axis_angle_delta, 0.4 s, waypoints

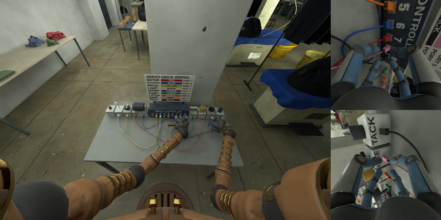R 736 -461 72, 83 2 -56, -38 76 -53, 39, tips 0 -29 179, 30 0 179, 1 30 179, -29 0 179. L 745 -154 71, 83 -8 -56, 43 73 53, 44, tips 0 29 179, 35 -3 180, 2 -34 180, -28 0 179. Base. Head 0 50. Camera 112 -3 973, 64 0 -77, 0 -100 0

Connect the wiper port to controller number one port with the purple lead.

right position: -1.3 -0.6 4.3; rotation: -0.11 0.99 -0.02 4.4; gripper: 7.7; thumb: 0.0 -2.2 0.0; index: 2.1 0.0 0.0; middle: -0.1 2.1 0.0; ring: -2.2 0.0 0.0
left position: -1.0 7.3 5.2; rotation: 0.18 0.98 0.09 4.2; gripper: 7.6; thumb: 0.0 2.1 0.0; index: 1.5 0.3 -0.1; middle: -0.2 -1.6 -0.1; ring: -2.2 0.0 0.0
base: 0.0 0.0 0.0
head: 0.5 0.2
